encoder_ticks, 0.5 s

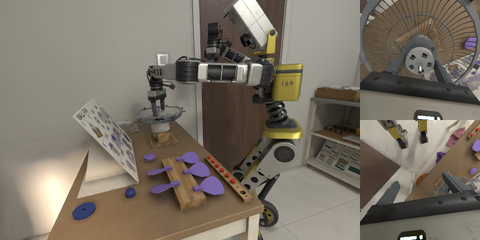R joints 119 5 -75 98 -58 102 -80, 275 48 343, 0 0 -100, 0 100 0, 110. L joints 97 39 -95 78 96 -91 39, 529 226 157, 0 0 -100, 0 100 0, 73. Torso joints 378. Base. Camera 54 1016 371, 39 -88 -28, -92 -39 -6
3406,2108,1198,3161,1389,3206,1138,110,3152,2488,969,2936,3135,1016,2492,73,378,0,0,2048

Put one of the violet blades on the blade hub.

3405,2107,1198,3162,1389,3205,1139,110,3220,2491,980,2925,3175,951,2516,73,379,0,0,2048
